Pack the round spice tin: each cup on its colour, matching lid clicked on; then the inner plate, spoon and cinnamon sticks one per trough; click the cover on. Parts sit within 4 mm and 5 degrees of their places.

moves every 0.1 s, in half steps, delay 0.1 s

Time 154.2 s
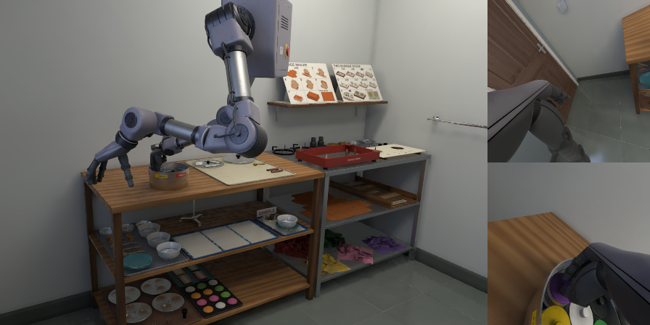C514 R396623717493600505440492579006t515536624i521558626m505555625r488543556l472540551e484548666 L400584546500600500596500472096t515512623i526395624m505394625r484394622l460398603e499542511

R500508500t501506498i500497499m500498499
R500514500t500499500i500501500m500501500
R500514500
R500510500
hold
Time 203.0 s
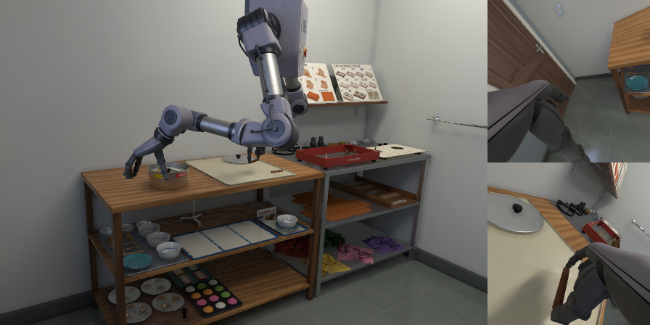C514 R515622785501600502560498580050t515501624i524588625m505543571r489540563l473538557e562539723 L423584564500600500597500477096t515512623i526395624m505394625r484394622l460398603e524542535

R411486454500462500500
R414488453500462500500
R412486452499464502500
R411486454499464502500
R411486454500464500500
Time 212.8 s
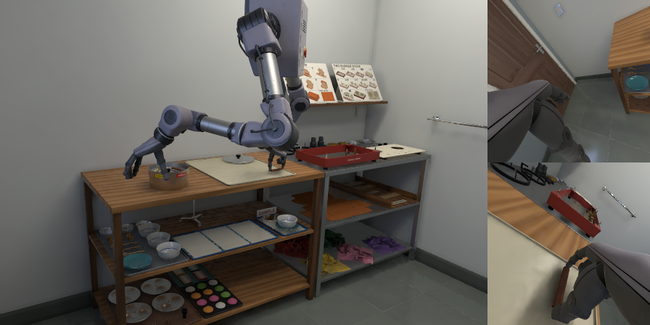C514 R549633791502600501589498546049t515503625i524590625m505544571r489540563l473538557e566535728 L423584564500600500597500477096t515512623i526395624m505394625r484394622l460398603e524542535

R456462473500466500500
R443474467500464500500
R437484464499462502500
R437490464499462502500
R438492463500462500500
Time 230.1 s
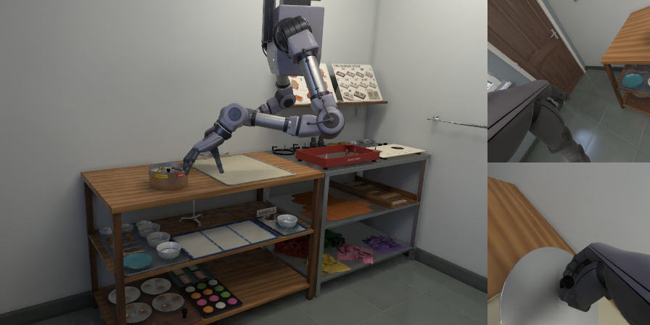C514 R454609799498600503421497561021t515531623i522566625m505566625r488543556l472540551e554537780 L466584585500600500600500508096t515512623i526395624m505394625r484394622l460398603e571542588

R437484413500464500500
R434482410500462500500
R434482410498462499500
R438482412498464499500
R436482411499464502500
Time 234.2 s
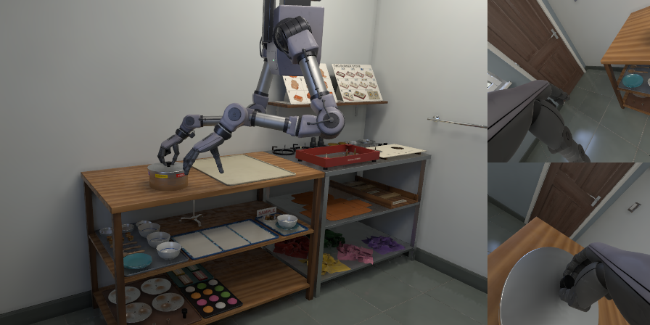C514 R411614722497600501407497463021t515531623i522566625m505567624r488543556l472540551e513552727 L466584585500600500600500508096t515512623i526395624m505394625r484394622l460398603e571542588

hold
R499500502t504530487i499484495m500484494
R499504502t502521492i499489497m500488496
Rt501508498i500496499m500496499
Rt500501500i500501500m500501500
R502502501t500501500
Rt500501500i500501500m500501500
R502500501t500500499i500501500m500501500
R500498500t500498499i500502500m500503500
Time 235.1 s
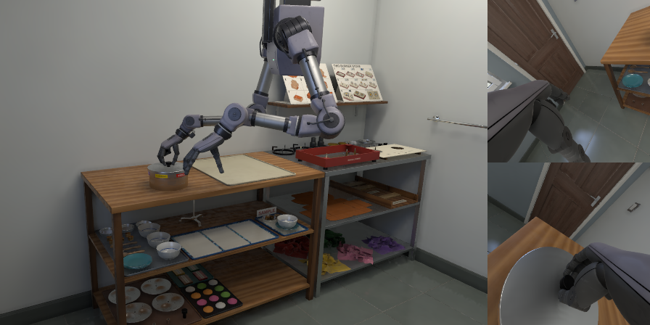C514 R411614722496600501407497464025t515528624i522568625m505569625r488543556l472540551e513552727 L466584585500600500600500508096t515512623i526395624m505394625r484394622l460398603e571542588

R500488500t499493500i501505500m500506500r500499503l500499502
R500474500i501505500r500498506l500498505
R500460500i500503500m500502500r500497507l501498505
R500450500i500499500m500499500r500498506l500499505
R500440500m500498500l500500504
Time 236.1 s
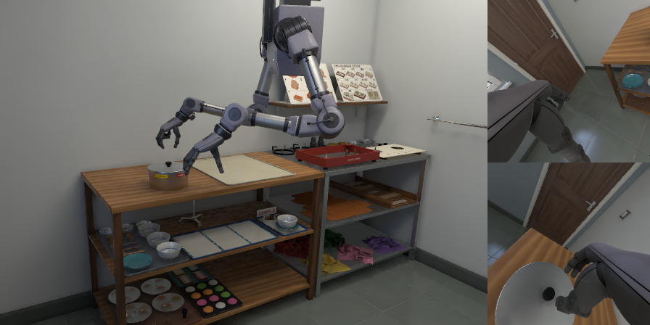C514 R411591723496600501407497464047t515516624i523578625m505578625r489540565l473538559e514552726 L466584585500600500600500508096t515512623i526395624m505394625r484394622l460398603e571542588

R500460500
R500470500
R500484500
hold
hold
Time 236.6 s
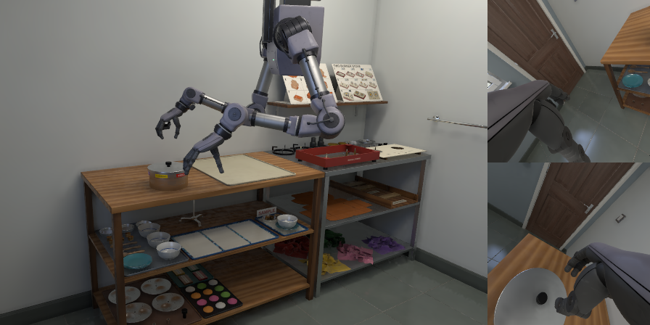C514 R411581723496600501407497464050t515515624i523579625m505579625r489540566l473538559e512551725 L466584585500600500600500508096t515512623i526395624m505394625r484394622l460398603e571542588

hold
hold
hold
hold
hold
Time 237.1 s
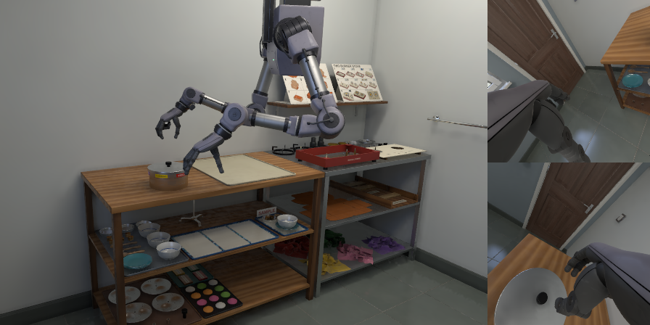C514 R411581723496600501407497464050t515515624i523579625m505579625r489540566l473538559e512551725 L466584585500600500600500508096t515512623i526395624m505394625r484394622l460398603e571542588

hold
hold
hold
hold
hold
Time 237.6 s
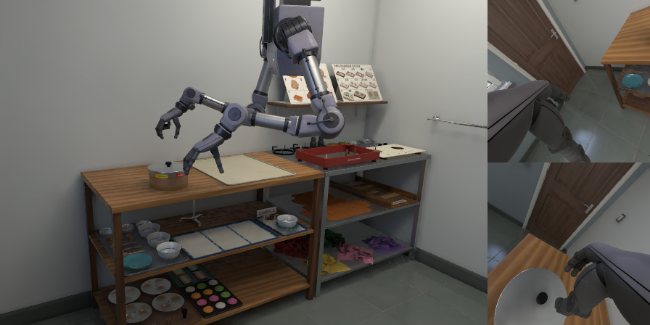C514 R411581723496600501407497464050t515515624i523579625m505579625r489540566l473538559e512551725 L466584585500600500600500508096t515512623i526395624m505394625r484394622l460398603e571542588

done
